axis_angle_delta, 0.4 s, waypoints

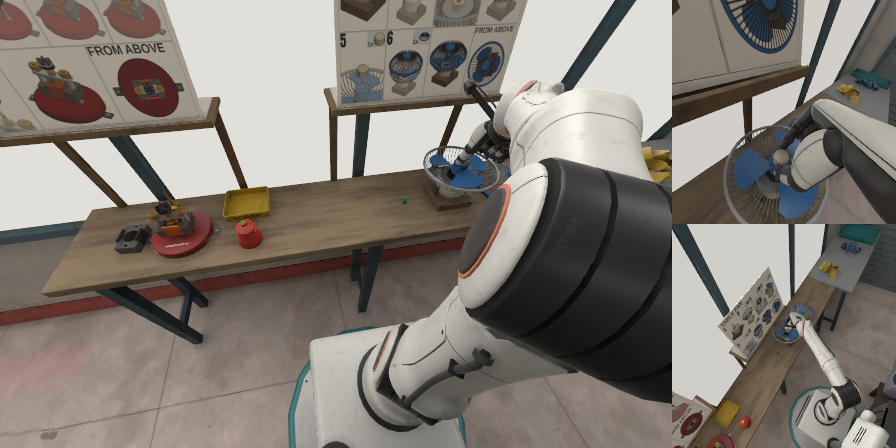R 547 -332 950, 38 14 -92, 43 -90 4, 16, tips 15 41 176, 22 92 178, 9 64 89, -14 61 79, -31 60 72. Base. Camera 16 143 1369, 62 -10 -77, -16 -99 0

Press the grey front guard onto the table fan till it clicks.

position: -1.9 -2.1 3.3; rotation: -0.78 0.21 -0.59 0.1; gripper: 4.2; thumb: 0.5 -2.0 0.1; index: -0.1 2.0 0.0; middle: 0.0 -0.1 0.9; ring: 0.0 -0.2 0.6; little: 0.2 -0.5 0.7
base: 0.0 0.0 0.0
